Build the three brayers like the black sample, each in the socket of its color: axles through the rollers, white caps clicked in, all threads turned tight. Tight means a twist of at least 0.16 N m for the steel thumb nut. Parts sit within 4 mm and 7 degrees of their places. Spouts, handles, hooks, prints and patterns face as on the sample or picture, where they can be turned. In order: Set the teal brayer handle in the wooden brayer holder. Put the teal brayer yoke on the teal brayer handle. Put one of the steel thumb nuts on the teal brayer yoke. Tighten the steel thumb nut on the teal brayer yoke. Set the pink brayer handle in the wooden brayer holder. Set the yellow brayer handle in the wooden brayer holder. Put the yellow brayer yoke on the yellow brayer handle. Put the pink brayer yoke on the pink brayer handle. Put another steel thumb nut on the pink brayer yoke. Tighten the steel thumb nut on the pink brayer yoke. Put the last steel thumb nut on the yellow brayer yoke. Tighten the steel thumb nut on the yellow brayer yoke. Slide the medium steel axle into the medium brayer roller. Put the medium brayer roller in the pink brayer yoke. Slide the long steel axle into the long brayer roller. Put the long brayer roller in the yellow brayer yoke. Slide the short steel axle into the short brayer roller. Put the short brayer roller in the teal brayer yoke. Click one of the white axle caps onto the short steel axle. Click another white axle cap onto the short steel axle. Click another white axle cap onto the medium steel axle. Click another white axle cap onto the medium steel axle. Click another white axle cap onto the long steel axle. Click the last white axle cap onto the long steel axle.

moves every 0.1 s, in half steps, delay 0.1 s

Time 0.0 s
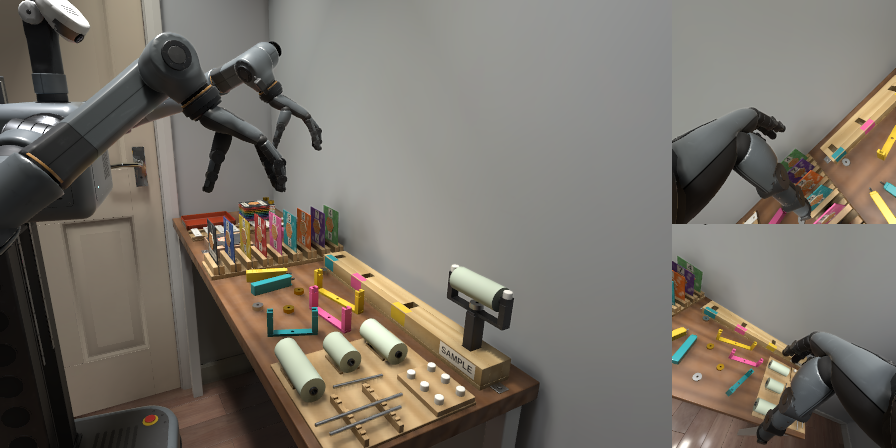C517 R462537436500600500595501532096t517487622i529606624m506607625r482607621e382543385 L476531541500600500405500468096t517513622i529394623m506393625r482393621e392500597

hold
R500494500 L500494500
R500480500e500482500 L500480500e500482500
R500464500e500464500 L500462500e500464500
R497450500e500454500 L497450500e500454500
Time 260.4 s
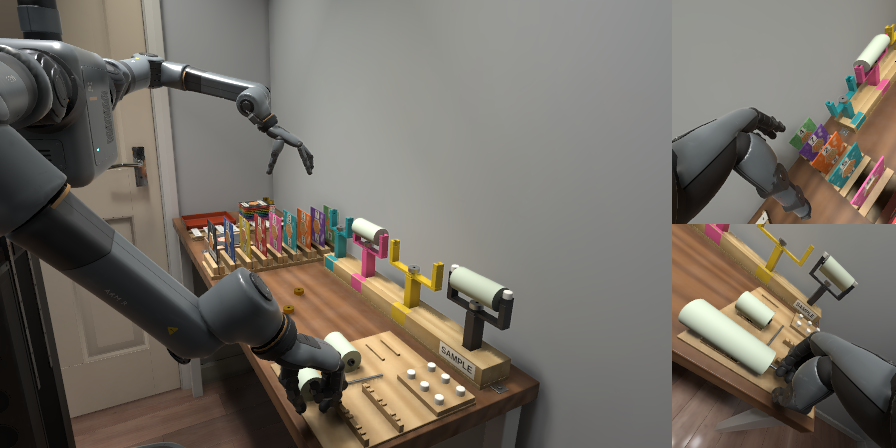C517 R494610388499600500590501544016t517531623i525563625m506563625r487540566e415502346 L468553572501600501402501483096t517513622i529394623m506393625r482393621e360484592

R498500506
hold
hold
hold
R502496497t500494500i501505500m500506499
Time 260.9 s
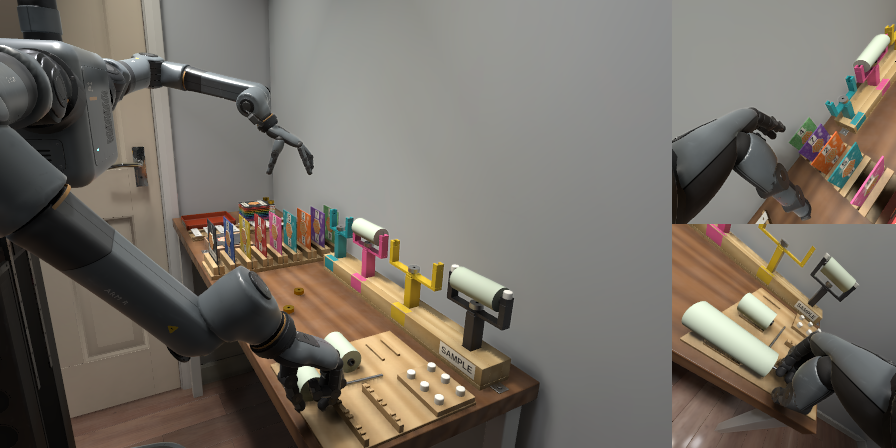C517 R494610388499600500590501544016t517531623i525563625m506563625r487540566e415502346 L468553572501600501402501483096t517513622i529394623m506393625r482393621e360484592

R502492494t500489500i501511500m500511499
R503482492t500484500i501516500m500516500
R503472492t500482500i502518500m500518500
R499460504502498497500t500481500i502518500m500518500
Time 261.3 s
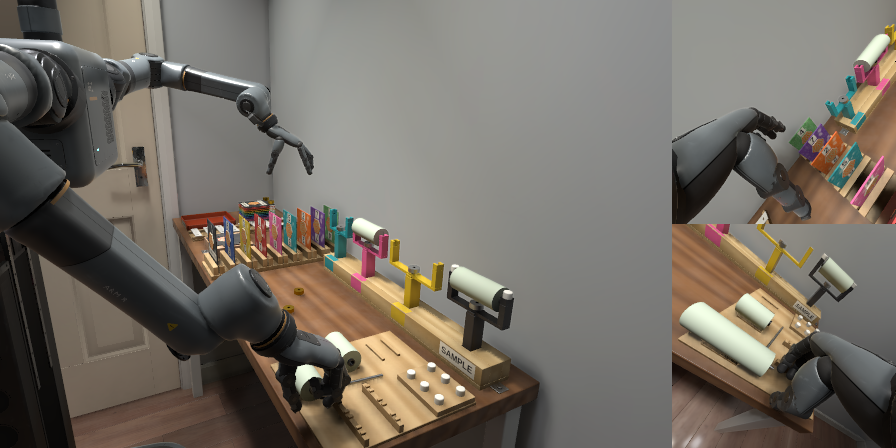C517 R495607387499600500590501544040t517519624i526576625m506575624r487540566e415499346 L468553572501600501402501483096t517513622i529394623m506393625r482393621e360484592

R491456523503498492500t500485500i501514500m500514500
R481464550507500488500
R475474568510500480500e453538486
R471490578511498478500e447568488
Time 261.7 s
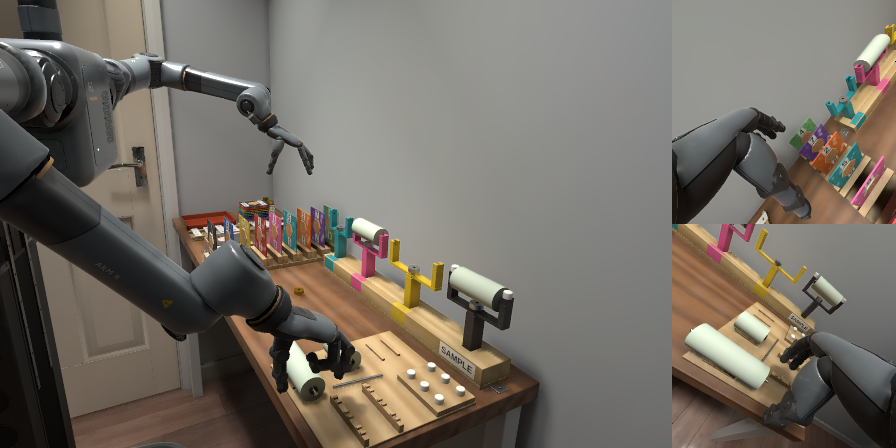C517 R492599395506600504589493544073t517502624i528592625m506592625r487540566e408500343 L468553572501600500402501483096t517513622i529394623m506393625r482393621e360484592

R472504579511498478500e440590494
R478510564509500481500e452586502
R487510542507500488500e465564507
R494506522505500494500e481536506
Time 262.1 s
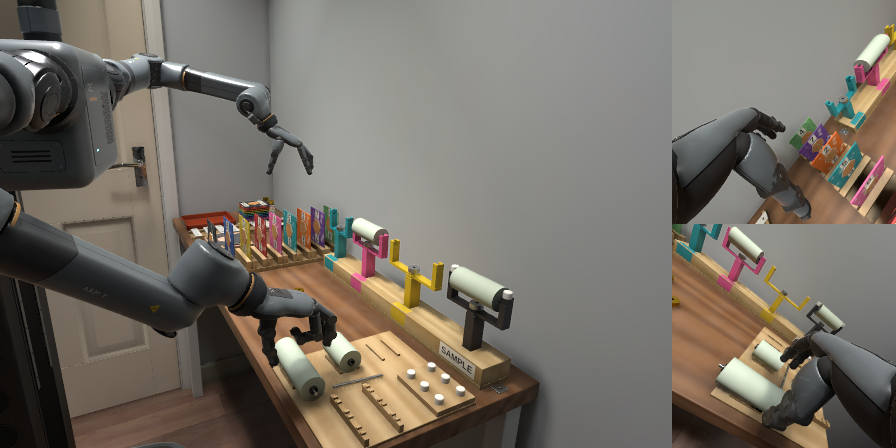C517 R488599409521597511587477544075t517501624i528592625m506592625r487540566e398516343 L467553572501600501402501483096t517513622i529394623m506393625r482393621e360484592

R497504508
hold
hold
hold
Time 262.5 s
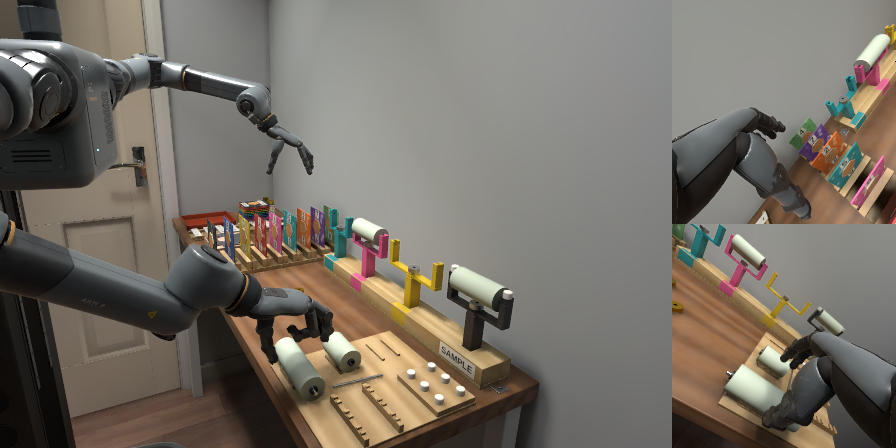C517 R487600411522597512586475543075t517501624i528592625m506592625r487540566e397517343 L468553572501600501402501483096t517513622i529394623m506393625r482393621e360484592

hold
R500506500t500505500i500495500m500495500
R499514502500498500500
R499524502t500505500i500495500m500495500
R500532500t500505500i500495500m500495500
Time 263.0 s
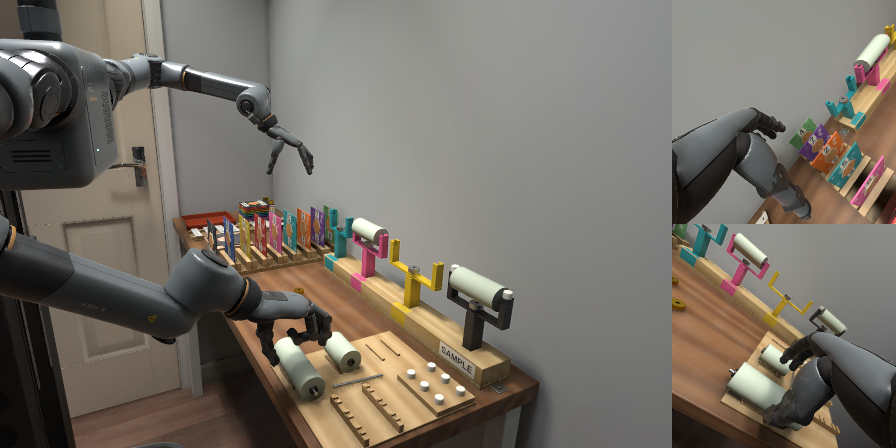C517 R487603411522597512586475544066t517505624i527588625m506587625r487540566e397520344 L468553572501600500402501483096t517513622i529394623m506393625r482393621e360484592

R500534500t500505500i500495500m500495500
R500532500i500495500m500495500
R500524500t500504500i500495500m500495500
R500514500t500504500i500495500m500495500
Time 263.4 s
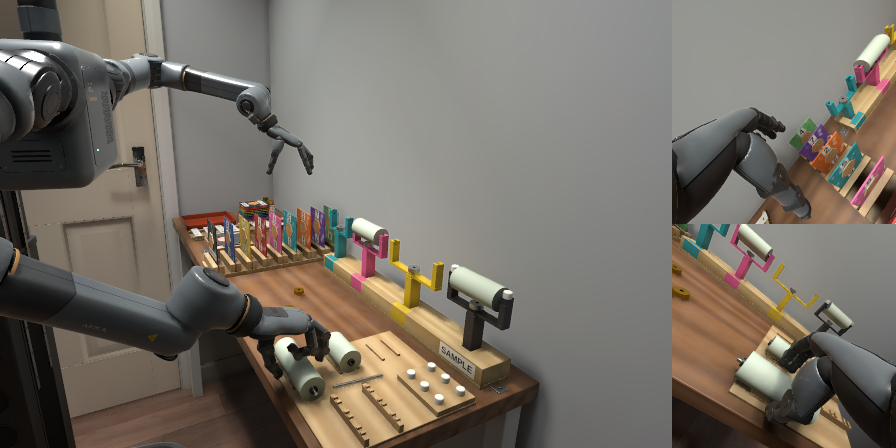C517 R487609412522597512586475544055t517510624i527582625m506582625r487540566e395527346 L468553572501600501402501483096t517513622i529394623m506393625r482393621e360484592

Rt500504500i500495500m500495500
Rt500504500i500495500m500495500
Rt500504500i500495500m500495500
Rt500504500i500495500m500495500
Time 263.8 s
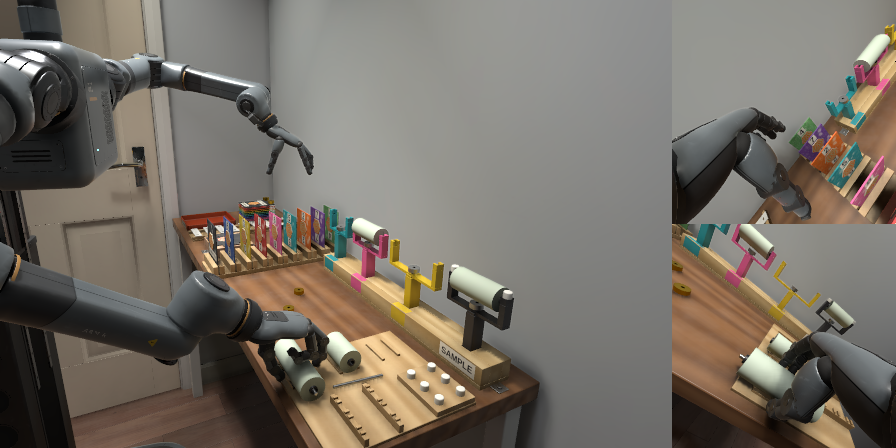C517 R487610411522597512586475544045t517515624i526576625m506576625r487540566e395527346 L468553572501600501402501483096t517513622i529394623m506393625r482393621e360484592

Rt500504500i500495500m500495500
Rt500504500i500495500m500499500
Rt500506499i500497499m500497499
Rt501514498i500494499m500494498r500500497
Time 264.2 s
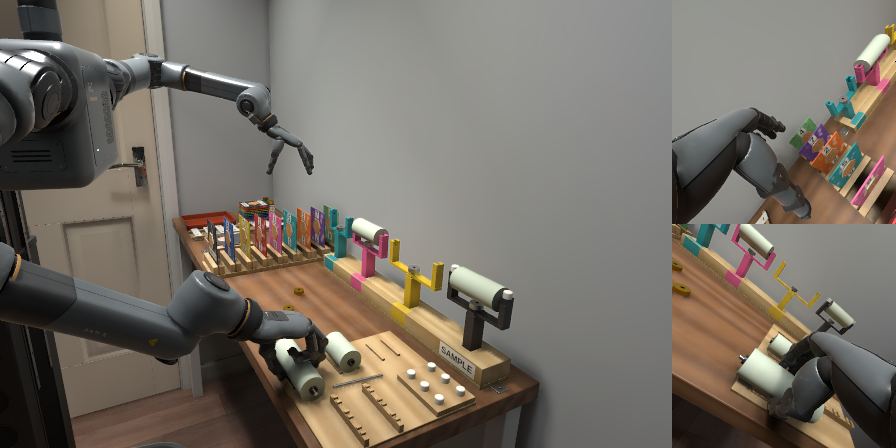C517 R487610411522597512586475544041t517516624i526573625m506574625r487540566e395527346 L468553572501600500402501483096t517513622i529394623m506393625r482393621e360484592

Rt502520496i499492498m500491497
Ri499491498m500491497r500500497
Rt502520496i499489498m500489497r500500497
R499492502r500500497
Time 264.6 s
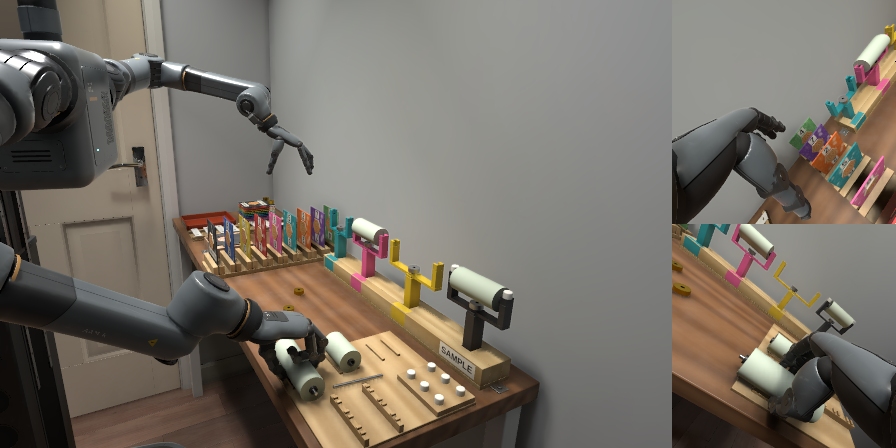C517 R487610411522597512586475544038t517518623i526573624m506573624r487540563e395527346 L468553572501600501402501483096t517513622i529394623m506393625r482393621e360484592

R499482502
R505462504r500500497
R511440508500498500500
R524422522
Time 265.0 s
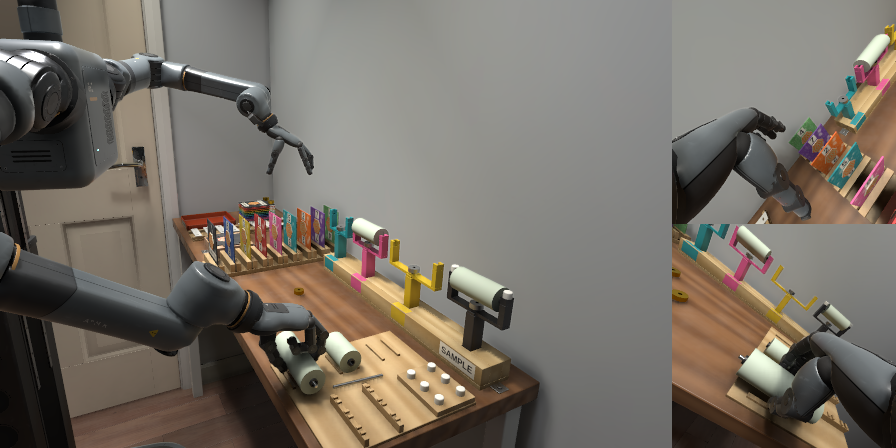C517 R488603412522597512586475545038t517518623i526572625m506572624r487540559e398521344 L468553572501600501402501483096t517513622i529394623m506393625r482393621e360484592

R535416533t502521496r500501498
R549420545
R556428553
R564436559r500501499
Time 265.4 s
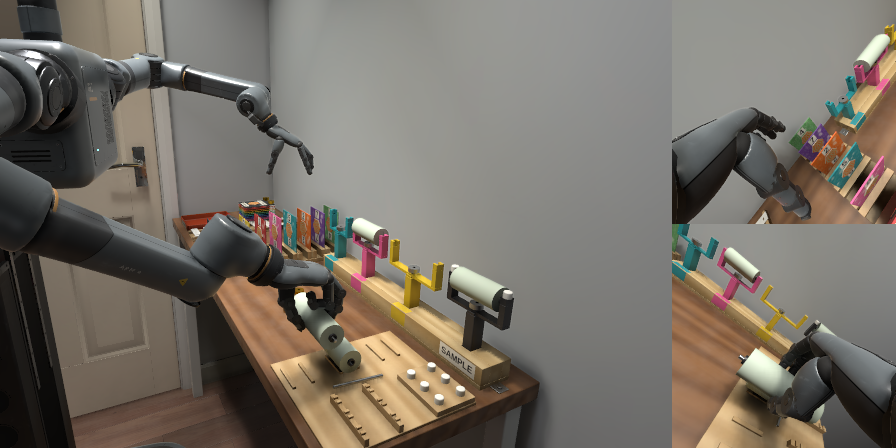C517 R498587421522597513586475545038t517518624i526572625m506572624r487541557e412508345 L468553572501600501402501483096t517513622i529394623m506393625r482393621e360484592

R568444559
R572450565e571502532
R572454567
R575458570
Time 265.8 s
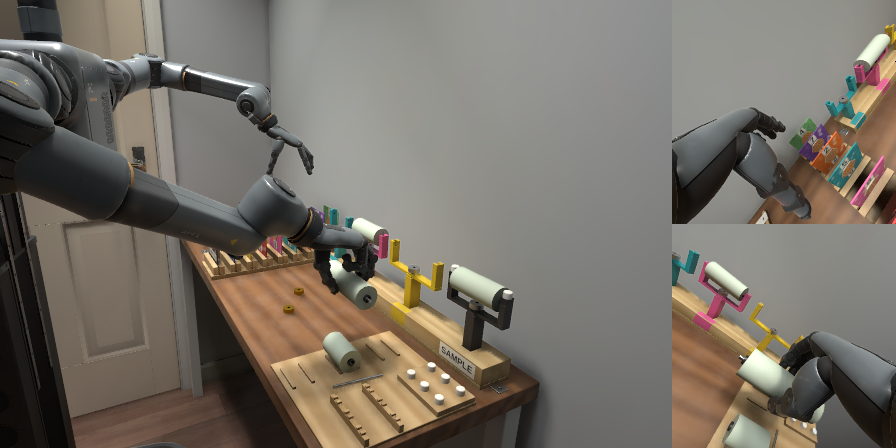C517 R513577435521597512586475545038t517518624i526572625m506572624r487542557e427509352 L468553572501600501402501483096t517513622i529394623m506393625r482393621e360485592

R575462570
R577468571
R577472571
R577480571e563518570
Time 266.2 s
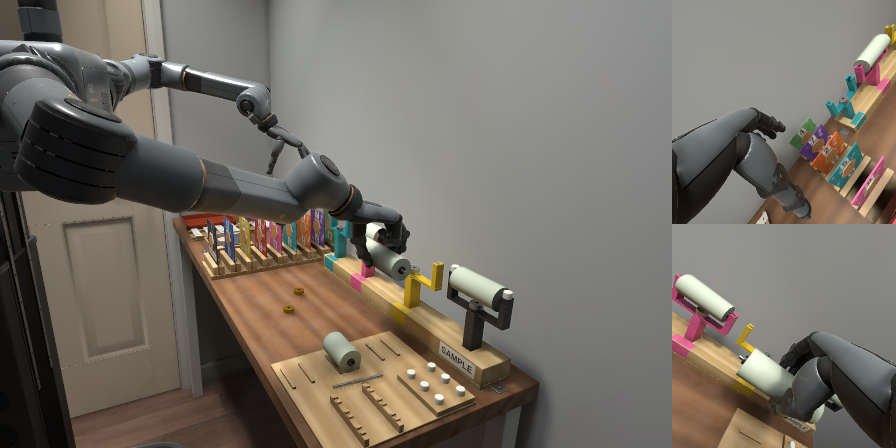C517 R529571450521597512586476545038t517518624i526572625m506572624r487542557e441514364 L468553572501600501402501483096t517513622i529394623m506393625r482393621e360485592

R575488567e557516574
R562498558e545518567
R545508543e530518554
R525508523
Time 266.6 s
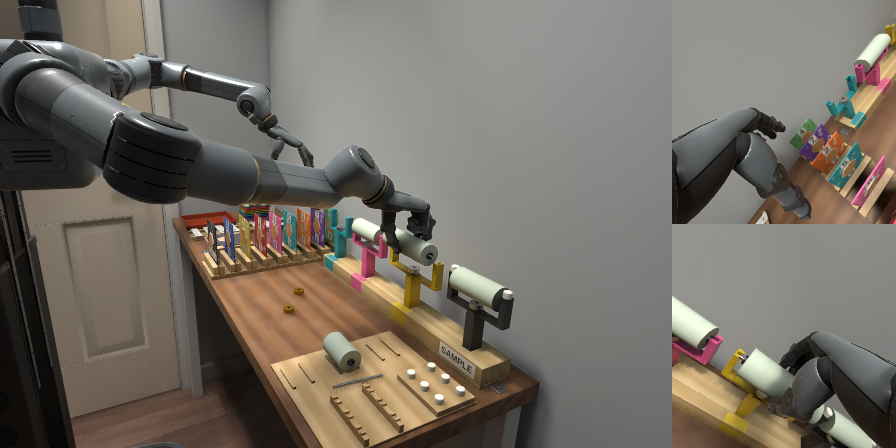C517 R542572462521597512586476545038t517518624i526572625m506572624r487542557e451518379 L468553572501600501402501483096t517513622i529394623m506393625r482393621e360484592

R511506508
hold
R498500499501500498500
hold
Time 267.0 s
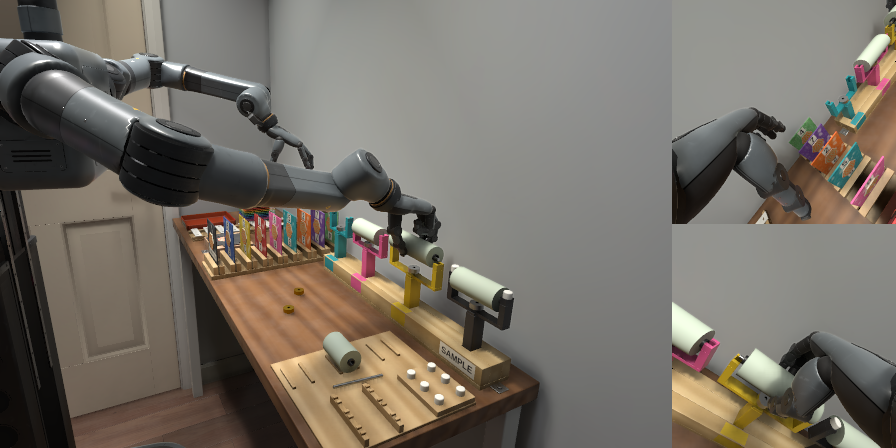C517 R544573463522597512586475545038t517518624i526572625m506572624r487542557e452519381 L468553572501600501402501483096t517513622i529394623m506393625r482393621e360484592

R500496500
hold
R503498500500502500500
R503502500
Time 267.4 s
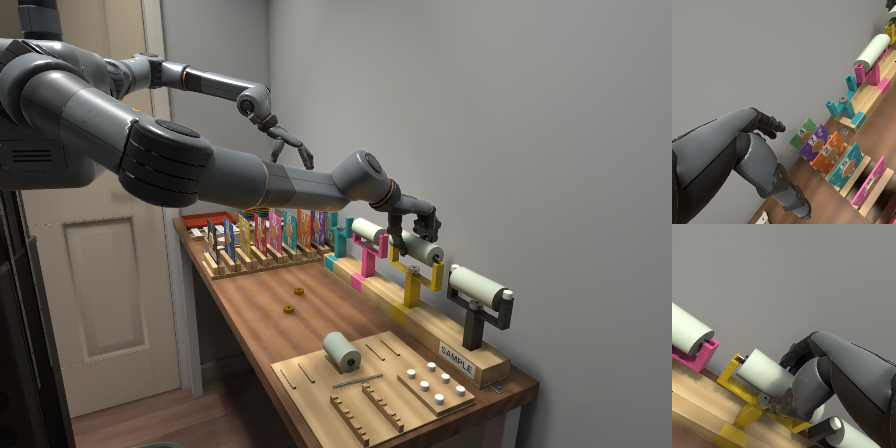C517 R544573463522597512586475544038t517518624i526572625m506572624r487542557e452519381 L468553572501600500402501483096t517513622i529394623m506393625r482393621e360484592

R502504501500502500500
R500506500
R498508499
R498508499
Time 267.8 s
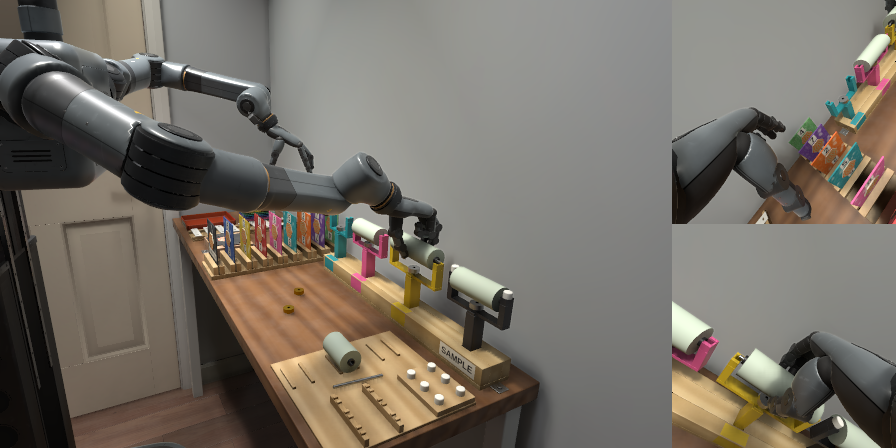C517 R545575463522597512586475544038t517518624i526572625m506572624r487542557e452520382 L468553572501600500402501483096t517513622i529394623m506393625r482393621e360484592

R498508499500498500500
R500508500500496500500
R500506500500494500500
R498504499500494500500
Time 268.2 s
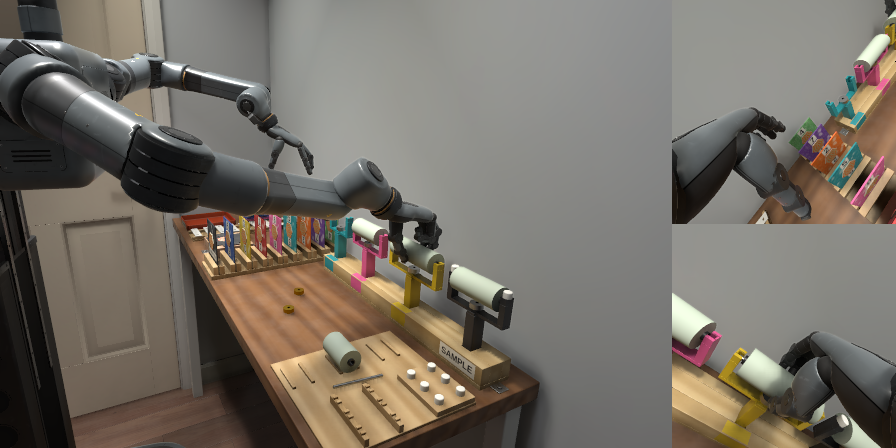C517 R545577463522597513585475546038t517518624i526572625m506572624r487542557e452521382 L468553572501600501402501483096t517513622i529394623m506393625r482393621e360484592

R498500499501496498500
hold
hold
hold
hold
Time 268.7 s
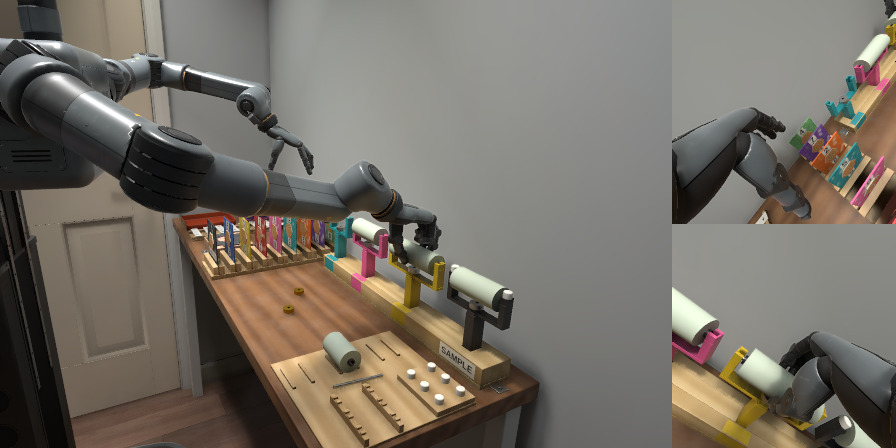C517 R545578463522597514584474547038t517517624i526572625m506572624r487542557e452521382 L468553572501600500402501483096t517513622i529394623m506393625r482393621e360484592

R497498500
R497500500
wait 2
Rt501511498i500495499m500495499
Rt501500500i500499500m500499500
Rt500499500i500501500m500501500
Rt500499500i500502500m500502500
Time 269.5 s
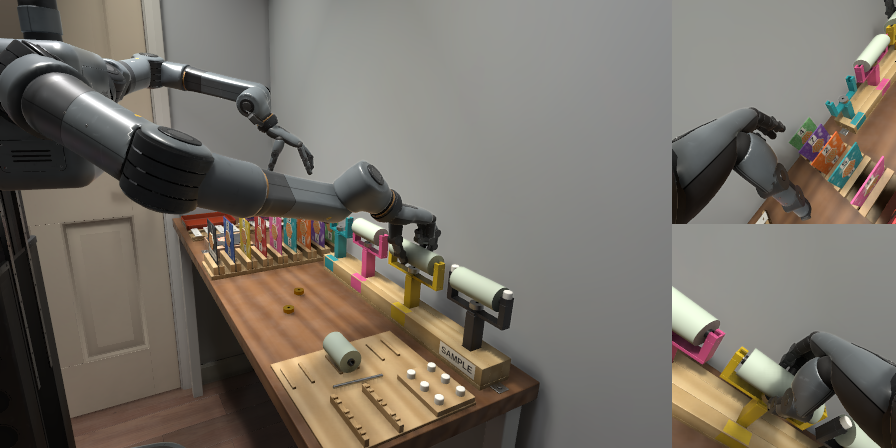C517 R544578464522597514584474547040t517516624i526572625m506572625r487542557e451521382 L468553572501600500402501483096t517513622i529394623m506393625r482393621e360484592

Rt500499500i500503500m500503500
Rt500498500i500503500m500503500
Rt500494500i501507500m500508500r500499504
Rt500496500r500499505
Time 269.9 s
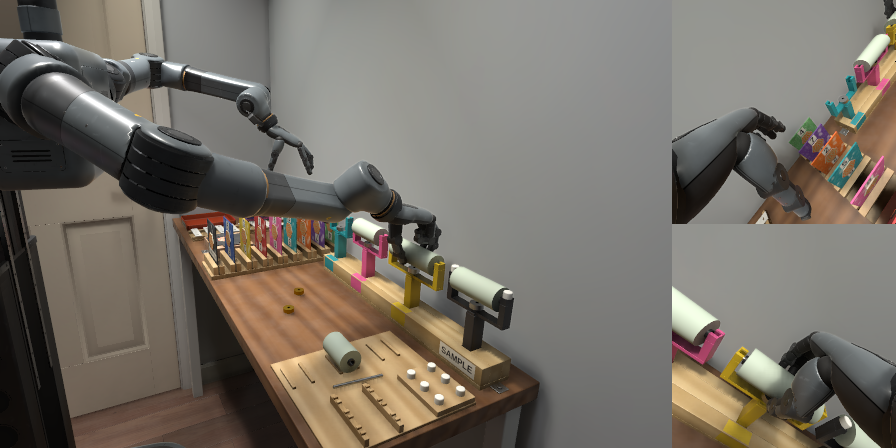C517 R544578463522597514584474547045t517514624i526576625m506576625r487542557e451521382 L468553572501600500402501483096t517513622i529394623m506393625r482393621e360484592

Rt500498500m500505500r500500506
Ri500502500r500500506
Rr500499505
hold
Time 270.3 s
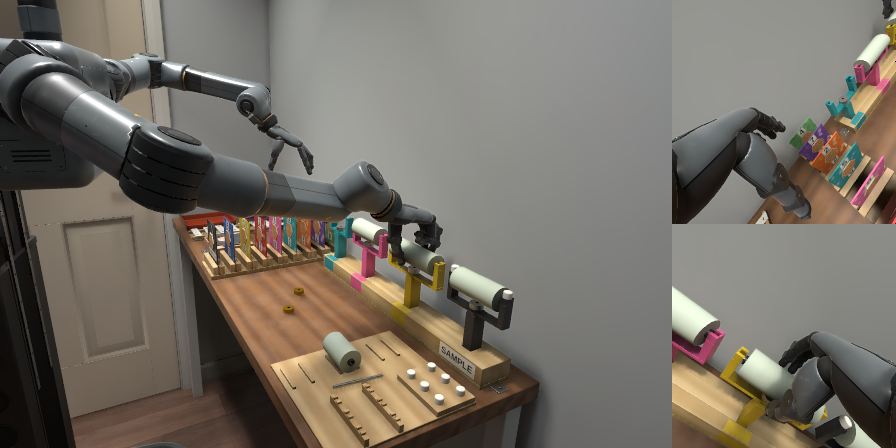C517 R544578463522597514584474547054t517511624i527581625m506582625r487541564e451521382 L468553572501600500402501483096t517513622i529394623m506393625r482393621e360484592

hold
hold
hold
hold
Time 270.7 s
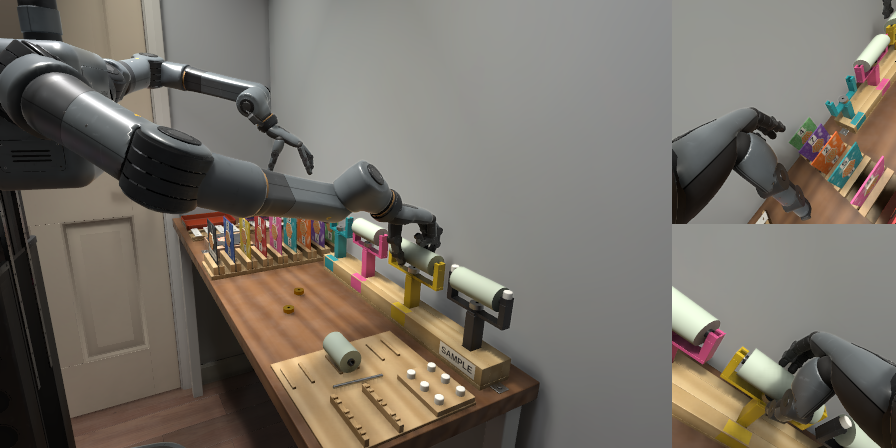C517 R544578463522597514584474547054t517511624i527581625m506582625r487540566e451521382 L468553572501600500402501483096t517513622i529394623m506393625r482393621e360484592

R500496500
R500490500
R500478500
R500470500
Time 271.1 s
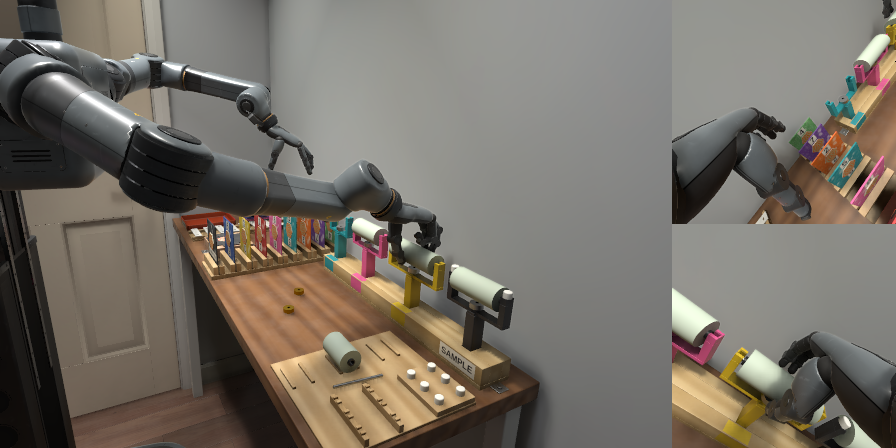C517 R544576463522597514584474547054t517511624i527581625m506582625r487540566e452520381 L468553572501600500402501483096t517513622i529394623m506393625r482393621e360484592

R500466500
R500466500
R500474500
R500482500
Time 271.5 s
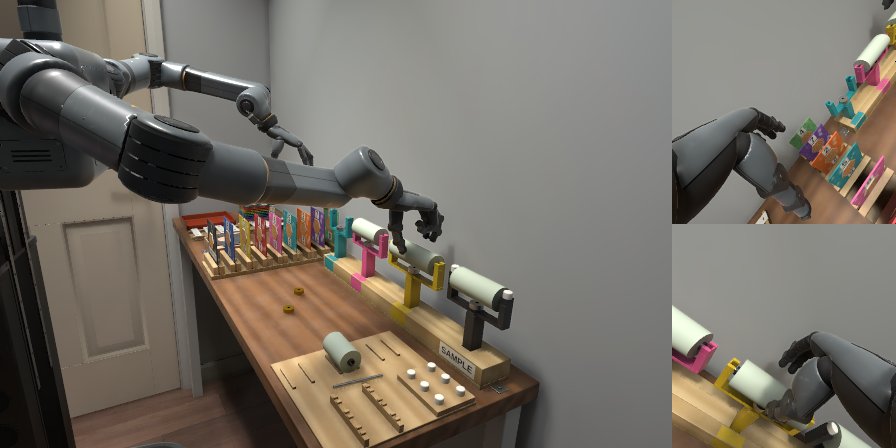C517 R544569464522597514584474547054t517511624i527581625m506582625r487540566e452517380 L468553572501600500402501483096t517513622i529394623m506393625r482393621e360484592

R500490500
hold
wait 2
Ri500502500m500499500
Rt500495501i501507501m500489496
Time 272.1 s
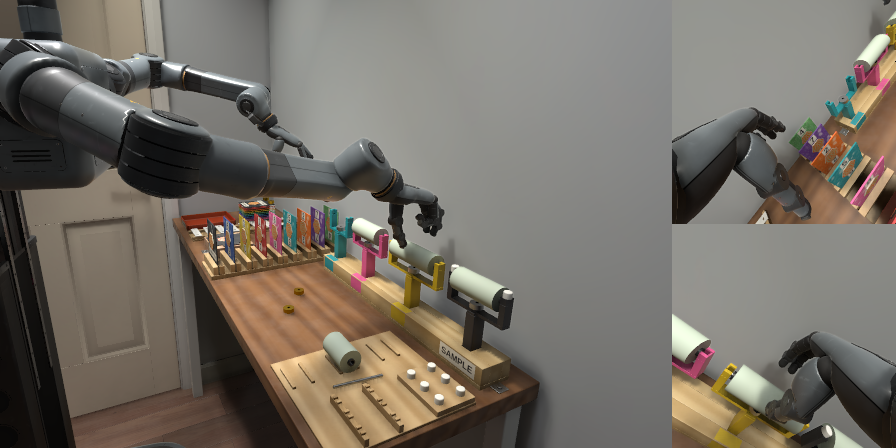C517 R544568464522597514584474547054t517511624i527582625m506582625r487540566e452516380 L468553572501600500402501483096t517513622i529394623m506393625r482393621e360484592

Rt500486501i502516501m500471480
Rt500479499i502517500m500465461
Rt500481497i501516498m500474457
Ri501509498m500489473
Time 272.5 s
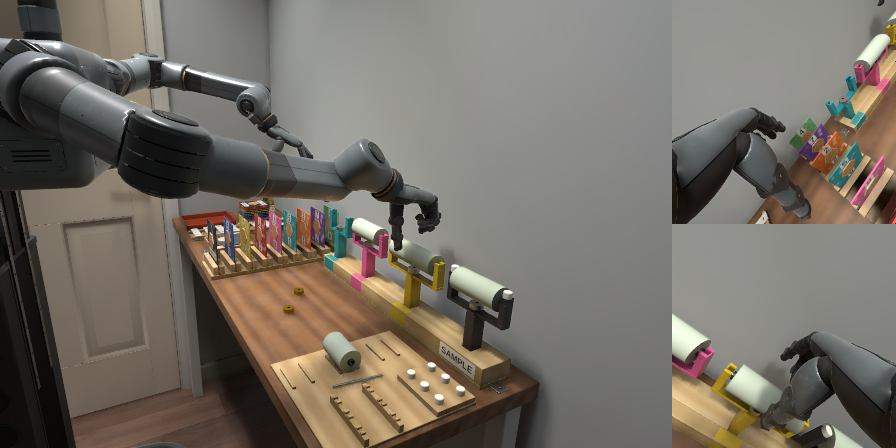C517 R544568464522597514584474547064t517492623i528600625m506546589r487540566e452516380 L468553572501600500402501483096t517513622i529394623m506393625r482393621e360484592

hold
Rm500500495
hold
hold
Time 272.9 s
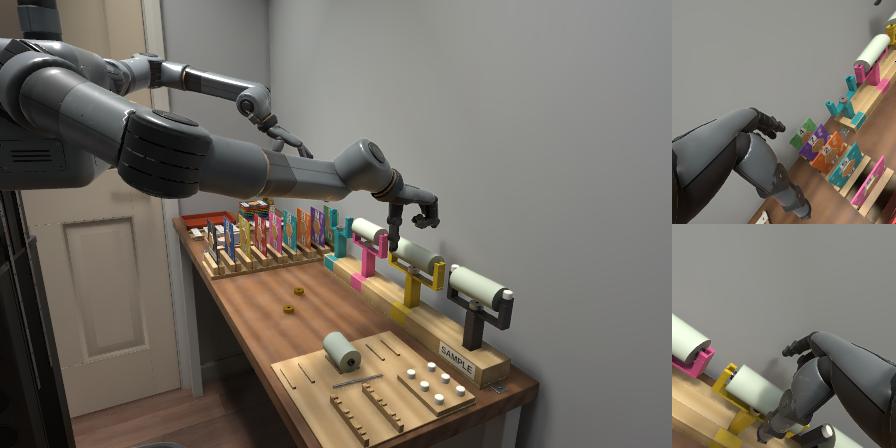C517 R544568464522597514584474547071t517487622i529605624m506544576r487540566e452516380 L468553572501600500402501483096t517513622i529394623m506393625r482393621e360484592

R494496488499494502500t500511502i499496501
R487494473496488502500t500516501i499491501
R478498452495480504500t500517497i499489501
R471506434494474505500t500513492i499488498e481444454
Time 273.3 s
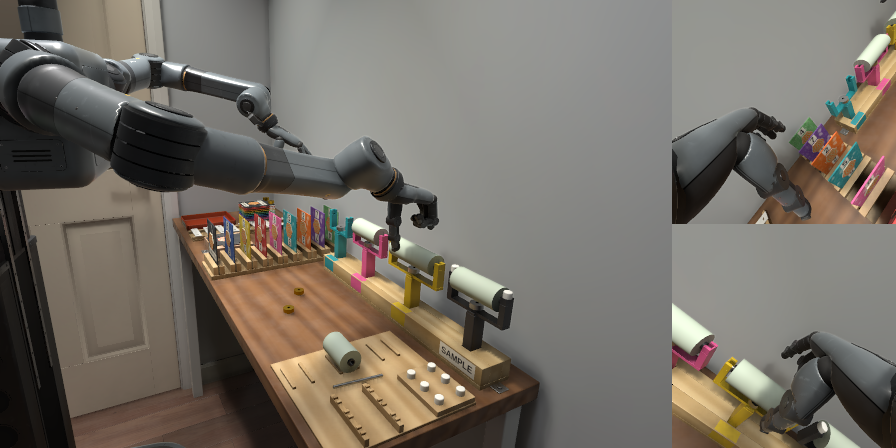C517 R542567458519597513580477555052t517502623i528596625m506544575r487540566e451511375 L468553572501600500402501483096t517513622i529394623m506393625r482393621e360484592

R466514421492468504500t500513485i499489493e477436454
R465524415492464504500t500511488i499488488e475436460
R464538414492464507500t500511492i499488486
R466544418490466507500t500510497i499489490
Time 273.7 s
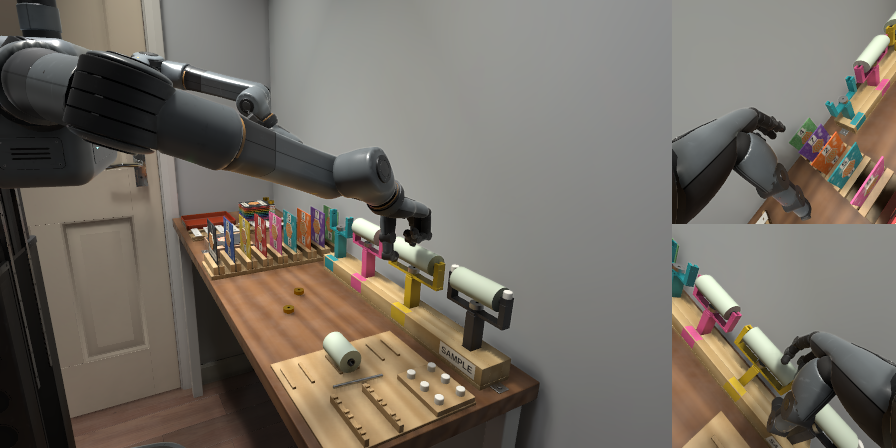C517 R534573440513598512565483574029t517516609i527580614m506544575r487540566e446499366 L467553572501600500402501483096t517513622i529394623m506393625r482393621e361484592

R465548422490464507500t500511499i499490495
R466554428492462507500t500510500i499491499
R468560432492462507500t500506500i499492500
R470568436491464506500t501498499i500498499m500500499
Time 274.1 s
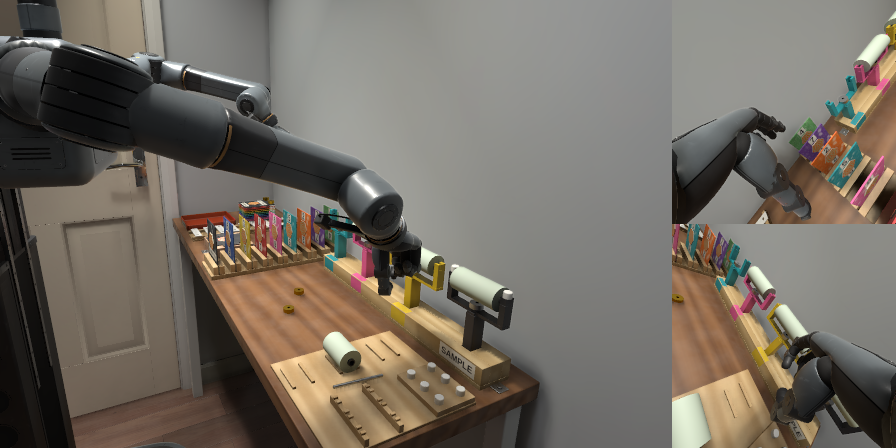C517 R527584424507599508544490589012t517528608i526568609m506544575r487540566e443503363 L468553572501600500402501483096t517513622i529394623m506393625r482393621e361484592

R474576444491464506500t500493500i500498500
R478582452491464506500t500498500i500496500
R484582464491466506500t500502500
R489576475491470506500
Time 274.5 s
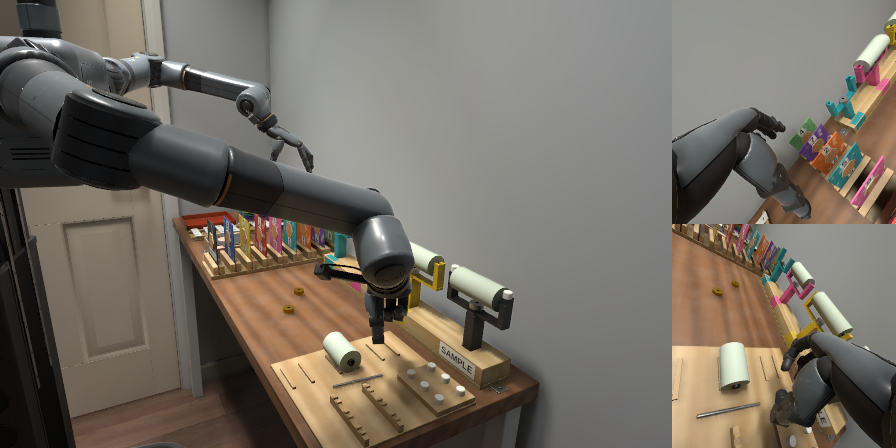C517 R522601414501600503519497598013t517525608i526564609m506544574r487540566e444514368 L468553572501600501402501483096t517513622i529394623m506393625r482393621e361484592

R493558485492476504500t500503500m500500501
R498538493496484502500t500504498i499496498m500500499r500500499
R500518497t500501500i500499500m500500501r500500501
R498506499t500501499i500498499m500499500r500501500
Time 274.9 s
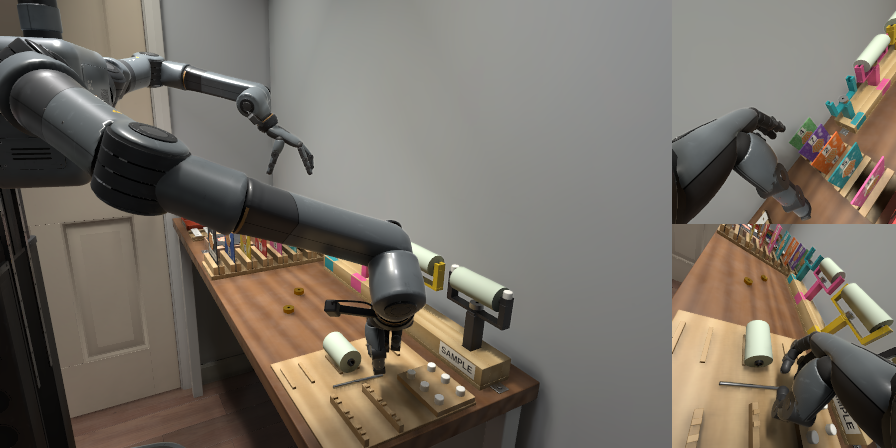C517 R521610412499600500507500600007t517529607i525561608m506544574r487540566e447520375 L468553572501600501402501483096t517513622i529394623m506393625r482393621e360484592

Rt501504499i500496499m500500498r500501498
Rt500501501i500502501m500500501r500500501
Rt500500501m500500501r500500501
Rm500500501
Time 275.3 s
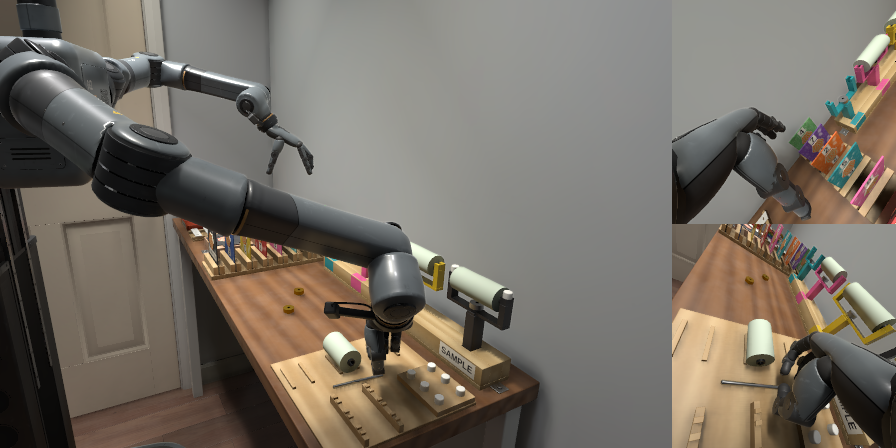C517 R521610412499600500507500600006t518530607i525562609m506544575r487540567e447520375 L468553572501600501402501483096t517513622i529394623m506393625r482393621e361484592

hold
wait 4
R501500498
hold
hold
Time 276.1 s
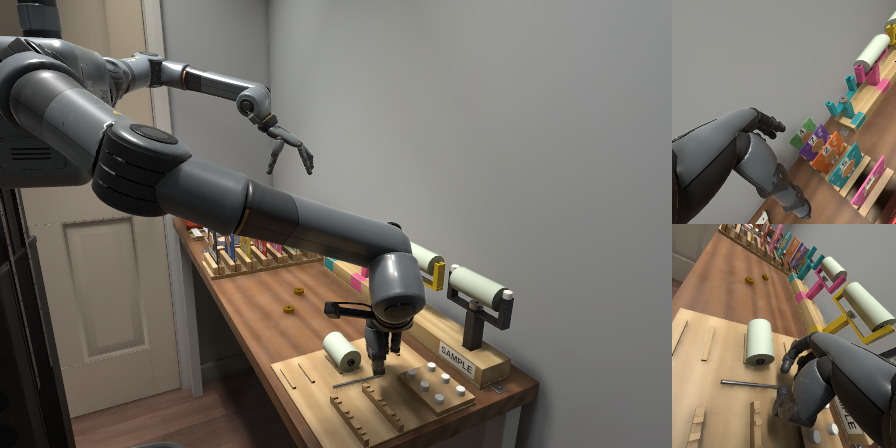C517 R521610411499600500507500600008t517529608i525563609m506544575r487541567e447520375 L468553572501600500402501483096t517513622i529394623m506393625r482393621e361484592

hold
R500506500
R500512500
R499522502
R499528502
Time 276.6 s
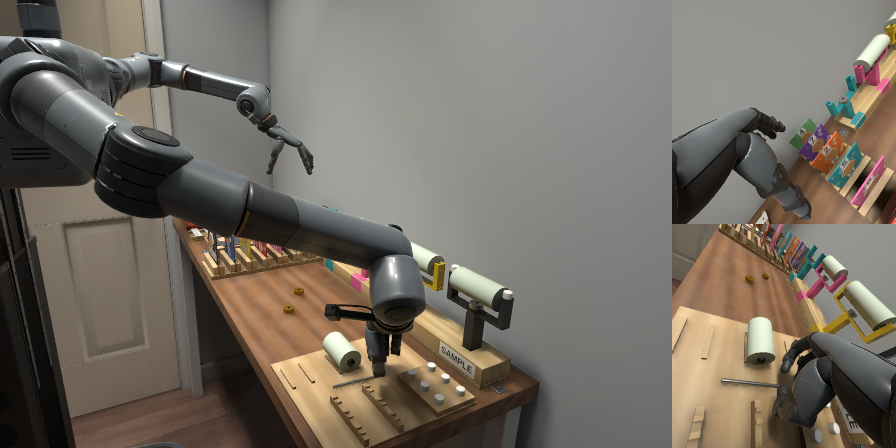C517 R521612411499600500507500600008t517529608i525563609m506544575r487541567e448522376 L468553572501600501402501483096t517513622i529394623m506393625r482393621e361484592

R499526502
R499520502
R500514500
hold
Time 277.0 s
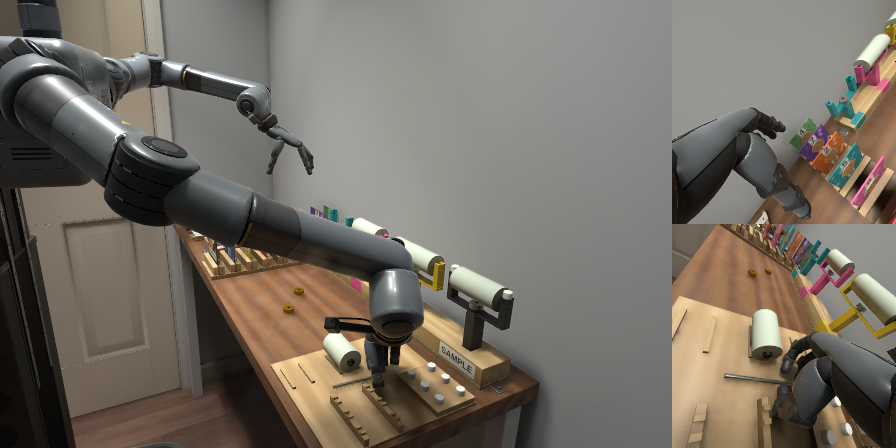C517 R521617412499600500507500600008t517529608i525563609m506544575r487541567e448525380 L468553572501600501402501483096t517513622i529394623m506393625r482393621e361484592

hold
R500500500
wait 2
R500502500
R500506500
R500500500
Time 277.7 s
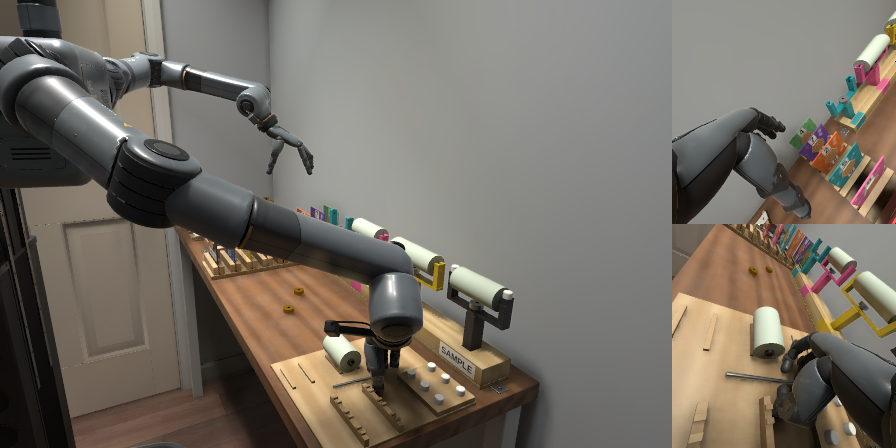C517 R521618412499600500507500600008t518529607i525563609m506544575r487541567e448525380 L467553572501600501402501483096t517513622i529394623m506393625r482393621e361484592

hold
hold
hold
hold
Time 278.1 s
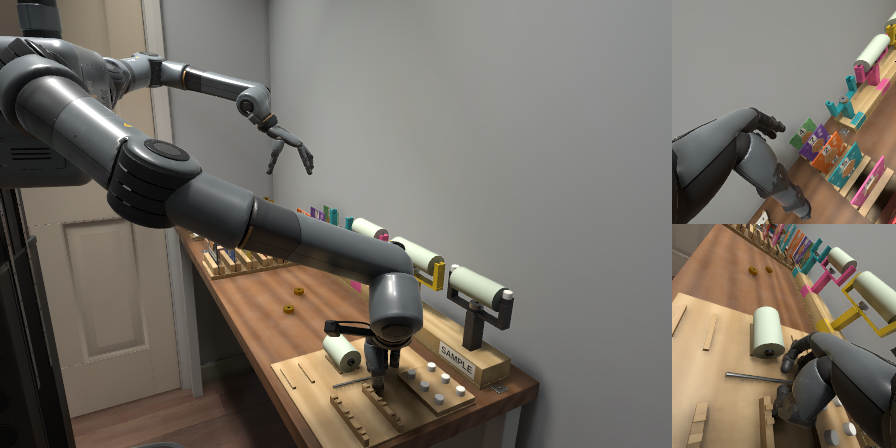C517 R521617412499600500507500600008t518529608i525563609m506544575r487541567e448525380 L467553572501600500402501483096t517513622i529394623m506393625r482393621e361484592

hold
Rt500503500i500497500
Rt500506500i500495500
hold
Ri500495500
R501502498i500495500
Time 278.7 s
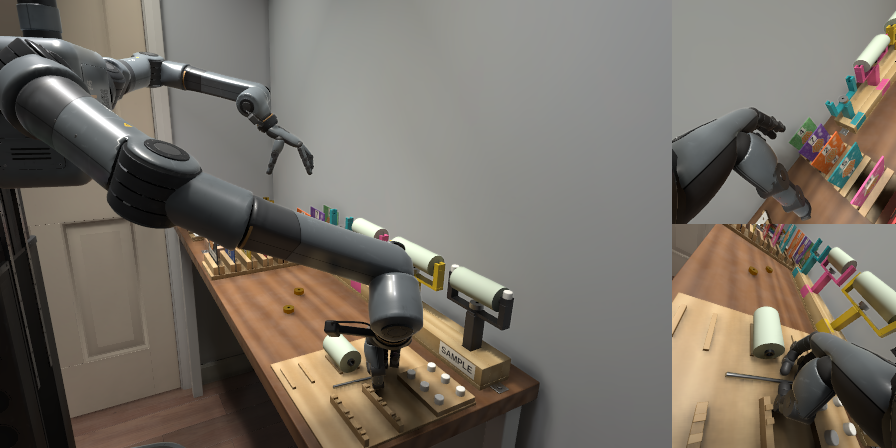C517 R521617412499600500507500600000t518535608i525558609m506544575r487541567e448525380 L468553572501600500402501483096t517513622i529394623m506393625r482393621e361484592

Rt500502500i500495500
Rt500502500i500495500
Rt500503500i500495500
Rt500501500i500499500
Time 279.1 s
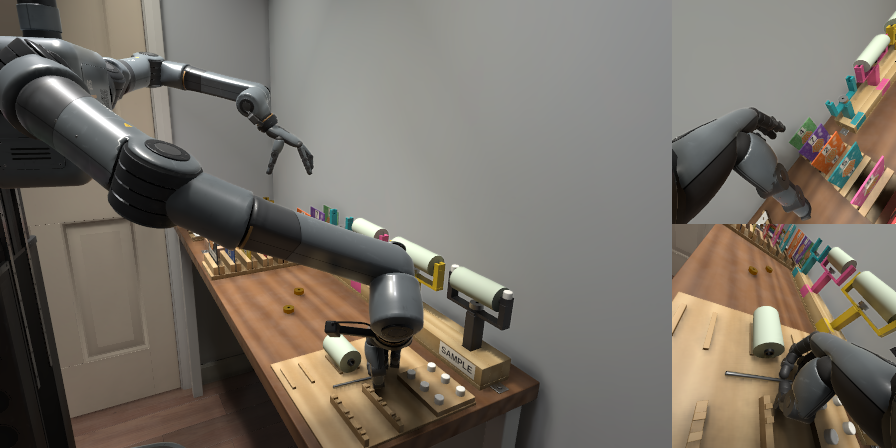C517 R521617412499600500507500600000t518536608i524553609m506544575r487541567e448525380 L467553572501600500402501483096t517513622i529394623m506393625r482393621e361484592

Rt500501499i500498499r500500499
R498502499t501504498i500496497m500500497r500500497
hold
Ri500495497m500500497r500500497
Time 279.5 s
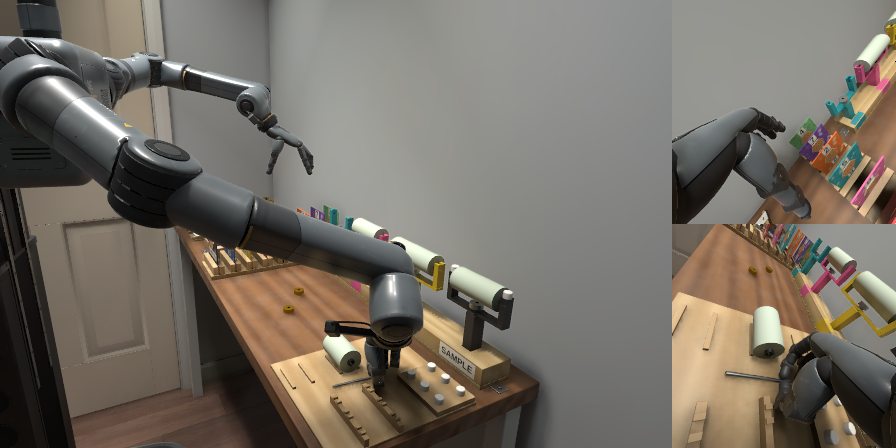C517 R521618412499600500507500600000t518537607i524553609m506544573r487541565e448525380 L468553572501600500402501483096t517513622i529394623m506393625r482393621e361484592

Rt500504498m500500497r500500497
Rm500500497r500500497
Rm500500497r500500497
Rm500500497r500500497
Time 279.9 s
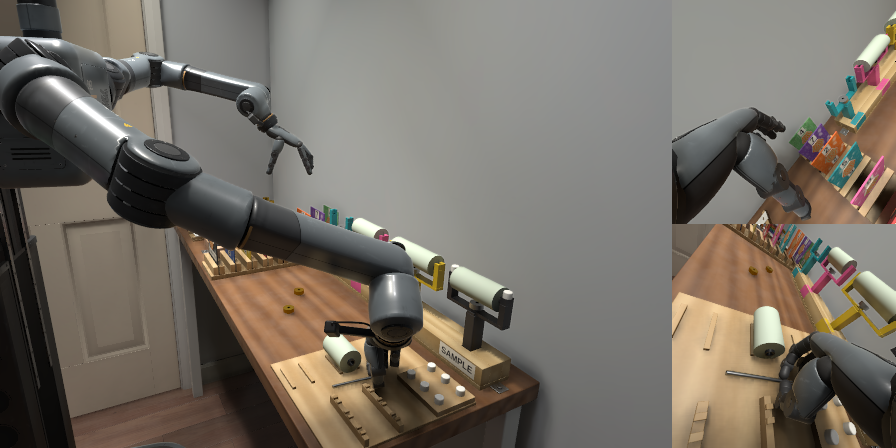C517 R521618412499600500507500600000t517537607i524553609m506544569r487541561e448525380 L468553572501600500402501483096t517513622i529394623m506393625r482393621e361484592

R500500500
R500494500m500500497r500501497
R500486500
R500468500500492500500m500500497r500501498
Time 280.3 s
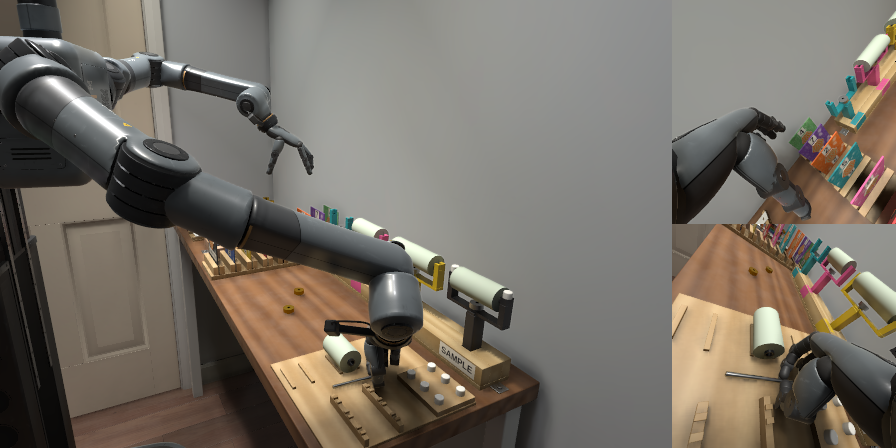C517 R521616412499600500507501600000t517537607i524552609m506544566r487541558e448524379 L468553572501600500402501483096t517513622i529394623m506393625r482393621e361484592

R498450503500482500500
R493430510500470500500
R487420518500458500500
R480418530500448500500
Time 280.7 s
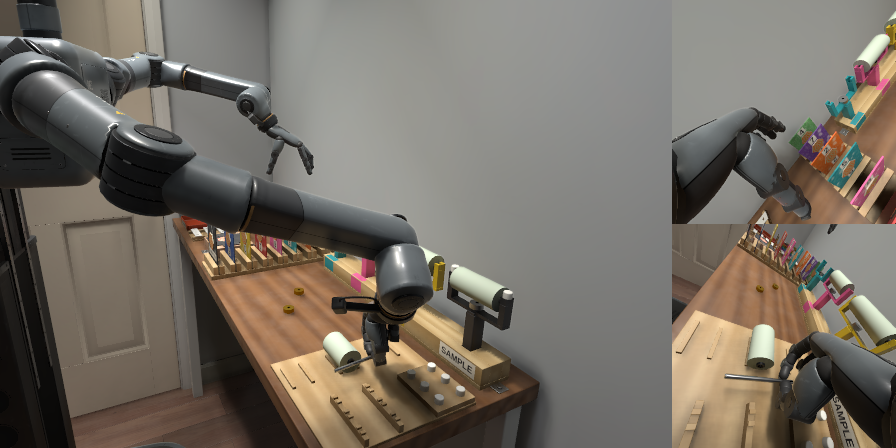C517 R520603413500600499486501599000t517537607i524552609m506544564r487542557e449518376 L468553572501600501402501483096t517513622i529394623m506393625r482393621e361484592

R469422542500444500500e514464501
R461434553500442500500e512470504
R454448563500442503500e513480512
R448466571500444503500e516490519
